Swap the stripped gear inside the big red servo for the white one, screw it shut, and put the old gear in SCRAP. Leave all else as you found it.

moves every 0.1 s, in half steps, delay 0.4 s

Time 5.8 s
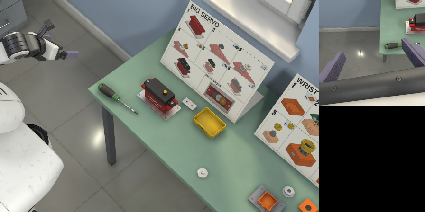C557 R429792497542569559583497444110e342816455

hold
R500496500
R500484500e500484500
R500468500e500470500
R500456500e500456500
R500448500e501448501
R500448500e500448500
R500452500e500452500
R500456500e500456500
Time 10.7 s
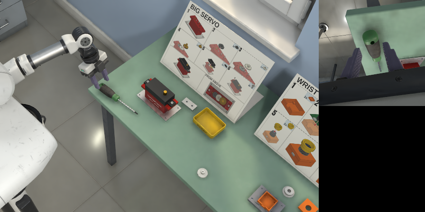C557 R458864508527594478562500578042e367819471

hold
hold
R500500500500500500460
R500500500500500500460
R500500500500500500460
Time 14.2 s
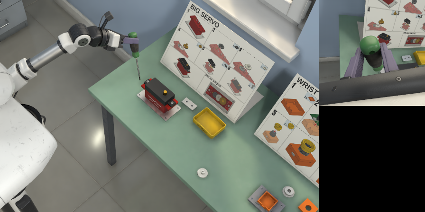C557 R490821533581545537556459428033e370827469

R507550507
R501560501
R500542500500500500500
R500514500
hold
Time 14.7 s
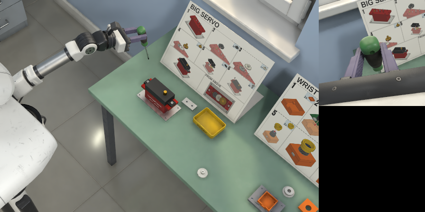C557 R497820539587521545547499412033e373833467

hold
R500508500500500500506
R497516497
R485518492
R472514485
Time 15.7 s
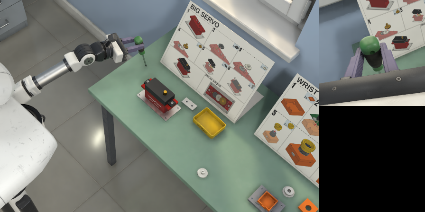C557 R494831538587520546547500412033e371839461

R483514491483500535500
R485512492482500536500
R489512494481500538500
R490514495479500539506
R490512495481498538500
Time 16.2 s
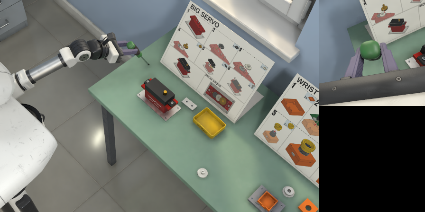C557 R488836534580543542547500412032e366831463

R492508497482498533500
R496506498485500528500
R497504500489500521500
R499502499494500514500
hold
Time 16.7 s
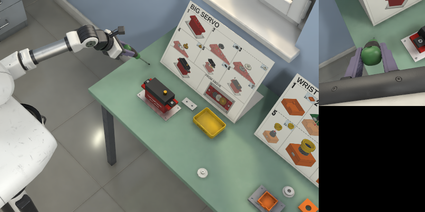C557 R485839533560573532547500412032e368813474

R500500500498500504500
hold
hold
R500500500500500500490
hold
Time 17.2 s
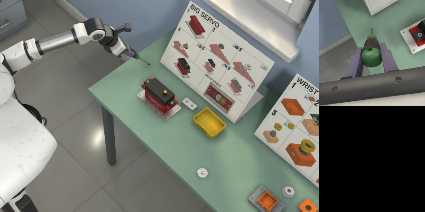C557 R484839532550582526547500412032e373804480

hold
hold
hold
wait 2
R500452500
R500406500
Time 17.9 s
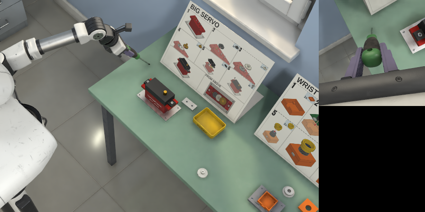C557 R484839532550583526547500412031e374804480

R500384500
R500390500501502501500
R504404496507514507500
R509422489515530516500
R515446481523554528500
R519468474531576536500
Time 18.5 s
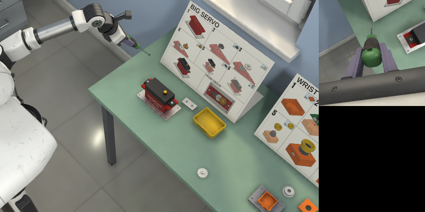C557 R484820533549583526546500411031e375795482

R519482471533590541500
R521488467531596542500e548468513
R524490467529598539500
R524492467524600537500
R524492467520602536500
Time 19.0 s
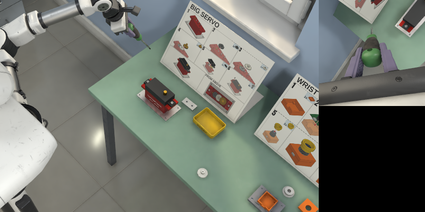C557 R487804528541589521499524403031e381780485

R524494467519604534500
R522496465515606533500
R522498465509606530500
R524498464505606528500
R525498465502606526500e558482500
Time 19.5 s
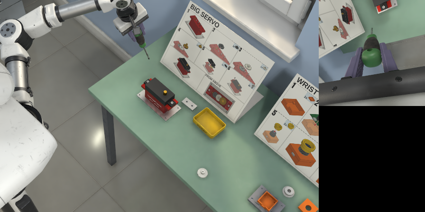C557 R494802519524596512416527453031e395771488

R521504469498594521500e550476497
R516512476497576517500e535488497
R509530486498546510500
R504542493498520504500
R501530499
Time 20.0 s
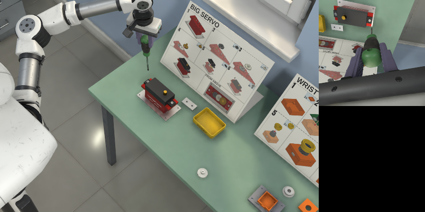C557 R500801510506600502412504547031e410767489

hold
hold
hold
R503514503
R505528506
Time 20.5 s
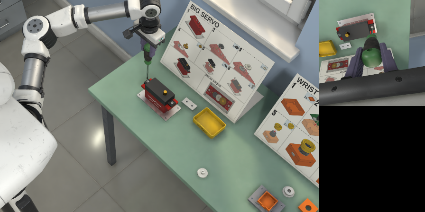C557 R502809507500600500429500570031e415768489

R506532503500502500500
R503526500
R500514500
hold
hold
R501506501500452500500
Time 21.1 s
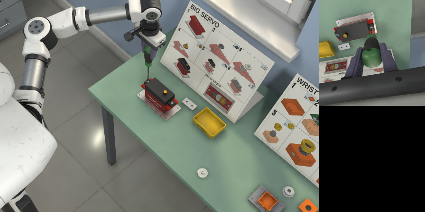C557 R502813508500600500429500571031e415770490

R503504503500406500500
R499504501500388497500
R500504500501388499500
R500504500501386499500
R503504503500386500500
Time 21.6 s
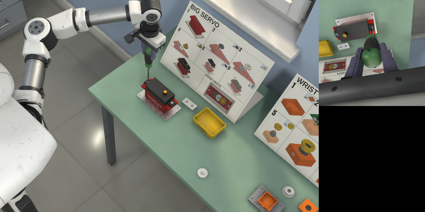C557 R502814507500600500421500561031e415770490

R498504504499386499500
R499504501500386497500
R500504500501386499500
R501504501500386500500
R501504501500386500500
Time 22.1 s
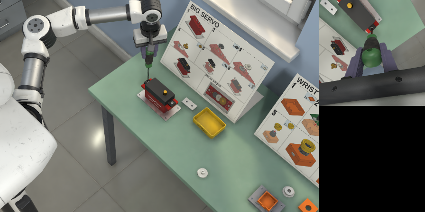C557 R503814507500600500407500464031e415767489

R499504499501386499500
R499504499501386499500
R498504504499386499500
R500504503499386499500
R501502501500394500500
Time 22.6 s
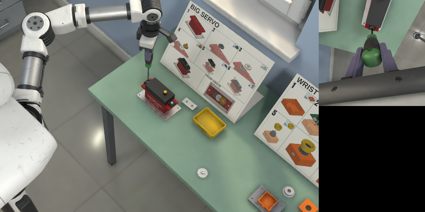C557 R503814508500600500484500401031e415762488

R499492499501432499500
R500482500500482500500e499502501
R499480501500542500500e500524508
R501492499501586501500e501530510
R501500499501606501500
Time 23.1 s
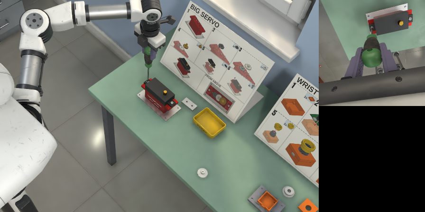C557 R503814508500600500576500435031e415757486

R500500500500610500500
R500500503499612501500e500510503
R503500500500612503500
R501498499501610501500
R497498500500610500500
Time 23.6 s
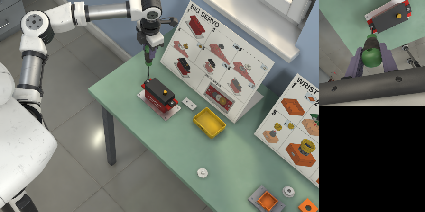C557 R503811508500600500543500410031e415761487

R496500501500610500500
R500500497501612501500
R501500499501612501500
R503500500500610503500
R501500501500610503500
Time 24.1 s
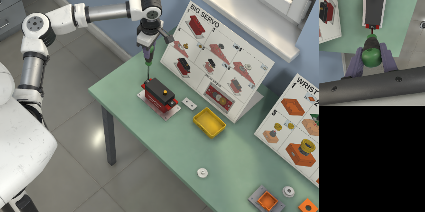C557 R502811508500600500445500416031e415764488

R499500499501612501500
R500500497501612501500
R499500501500604500500
R499510501500566500500
R499520499
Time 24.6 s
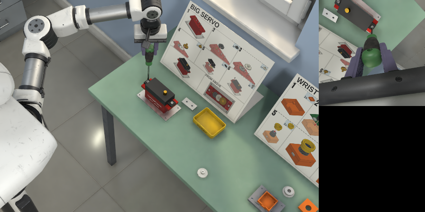C557 R503811508500600500400500504031e416768489

R501516499
R500506500500500500500
hold
hold
R501502501500450500500
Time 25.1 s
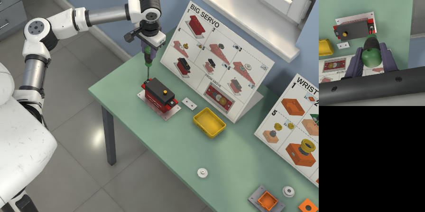C557 R502813508500600500427500568031e415771490

R503502500500400500500
R503502500500382500500
R499502501500382497500
R499502501500380497500
R500502500500378497500
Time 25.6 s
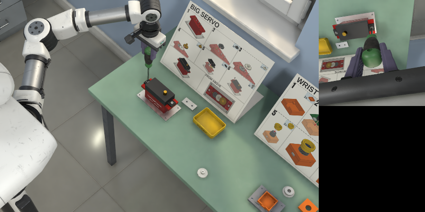C557 R502814508500600500418500557031e415771490

R503502500500378500500
R500502503499380499500
R499502501500380497500
R499502501500380497500
R501502499501380499500
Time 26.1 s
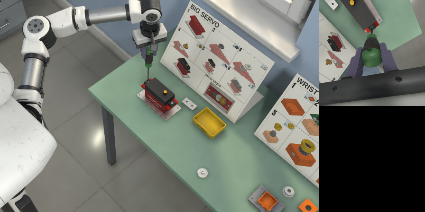C557 R502814507500600500412500452031e415767489

R501502501500380500500
R501502501500380500500
R499502501500380497500
R500502500501380499500
R500502500501380499500
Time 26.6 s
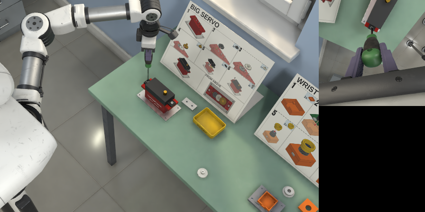C557 R502814508500600500504500400031e415763488

R501502501500380500500e502484493
R501502501500378500500e497504500
R500502500501378499500
R500502500501380499500e496504501
R500502500501380499500e497510503
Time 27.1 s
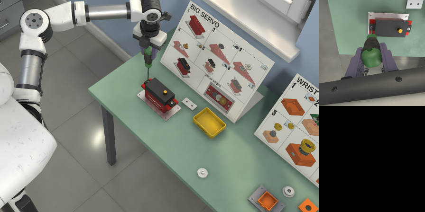C557 R502814508500600500591500459031e415757486

R498500504499388499500
R501490501500430500500
R499480501500482500500
R500482500501544501500
R500492500501592501500
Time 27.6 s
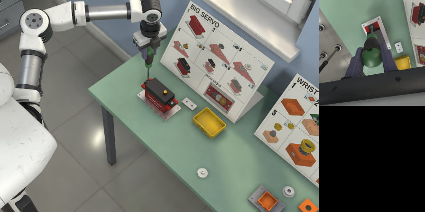C557 R503814507500600500577500564031e415757486

R501500499501616501500
R500500500500620500500
R497500500500620500500
R500500497501618501500
R500500500501618501500e501512504
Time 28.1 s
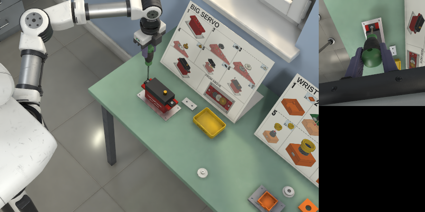C557 R502811508500600500579500562031e415757486

R503500500500620503500
R501498504499620501500
R499500501500620500500
R500500497501618501500
R500500497501618501500
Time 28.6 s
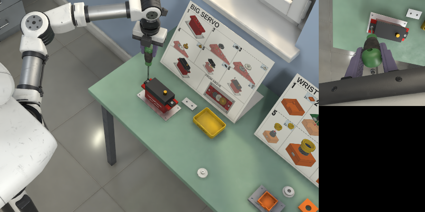C557 R502811507500600500591500457031e415762488

R501498499501620501500
R500500503499620501500
R503500500500620503500
R499500499501620501500
R500500497501620501500
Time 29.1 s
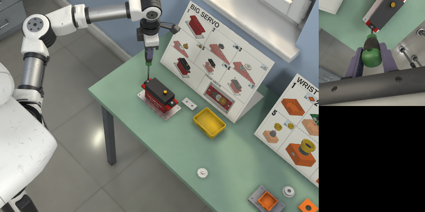C557 R503811508500600500503500400031e415766489

R500498503499618501500
R503500500500618503500e500490497
R499500499501620501500
R499498499501620501500
R497502500500612500500
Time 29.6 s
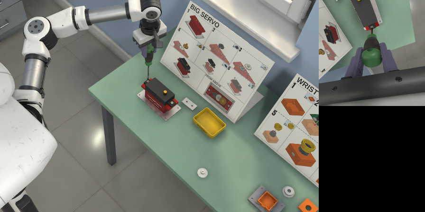C557 R502811508500600500412500453031e415770490

R500512500500570500500
R499520501500526500500
R500514500
R500506500
hold
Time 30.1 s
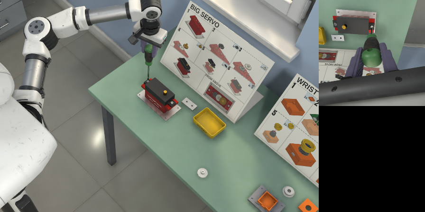C557 R502811508500600500417500556031e416770490

hold
R501502501500450500500
R503502500500402500500
R503502500500382500500
R499502499500380497500
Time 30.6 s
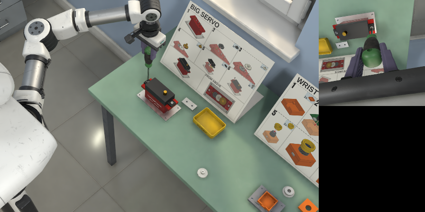C557 R502814508500600500424500565031e415772490

R500502500500380497500
R503502503499380499500
R503502503499380499500
R500502500500380497500
R503502500501380499500
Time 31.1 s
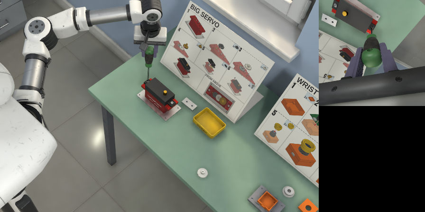C557 R502814507500600500400500492031e415769489

R503502500501378499500
R500502503500378497500
R497502500502380496500
R501502501501380499500
R500502500501380499500
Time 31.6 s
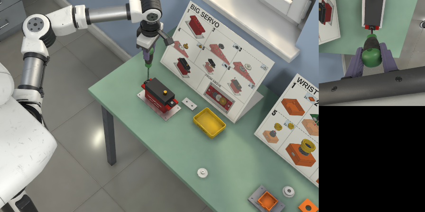C557 R503813508499600500463499407031e415765488

R501502501501380499500
R497502503500380497500
R499502501500380497500e499494499
R500502500501380499500e499502501
R503502503500380500500
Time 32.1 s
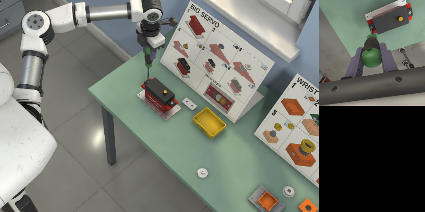C557 R503813508499600500568500426031e415759487

R500502500501378499500e500502500
R500502500501380499500
R500500500501388499500
R500490500501428499500
R499482501501482499500
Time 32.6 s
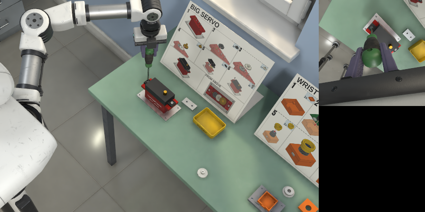C557 R503813508500600499596501528031e415757486

R500482503500546500500
R501492501500594503500e503522509
R501500499501616501500e501532513
R501500499501618501500
R499498501500618500500
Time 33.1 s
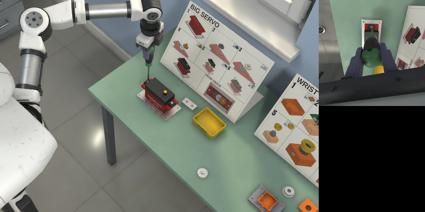C557 R503812508500600500552500586031e415754485

R500500500500618500500
R500500500501620501500e503508503
R501500499501620501500
R501498499501620501500
R503500500500618503500
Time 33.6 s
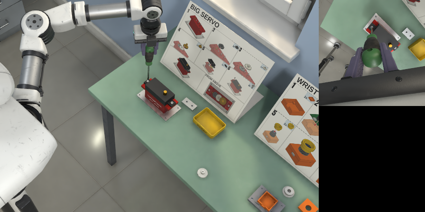C557 R503811508500600500600500504031e415760487

R501500499500618503500
R501500501499620501500
R497500500500620500500
R497500500500620500500
R500500497501620501500
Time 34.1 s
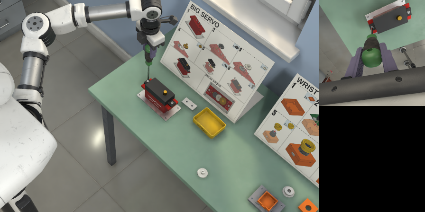C557 R503811508500600500548500412031e415764488

R500498500501618501500
R503498500500618503500
R500500500500620503500
R499500499501620501500e499492499
R499500499501620501500
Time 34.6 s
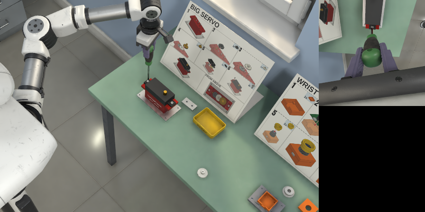C557 R503811508500600500443500418031e415768489

R499498499501620501500
R501502501499612501500
R500512503499570501500
R499520501500526500500
R497516500
